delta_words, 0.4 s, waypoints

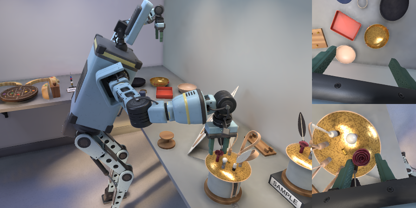R 247 572 758, 0 100 -3, -99 -1 -13, 45. L 26 352 1872, 0 100 0, -26 0 97, 110. Base. Camera 774, 0 44 90, 100 -1 0

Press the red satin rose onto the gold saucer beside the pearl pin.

R left 1 up 14 tipaway 0 L right 0
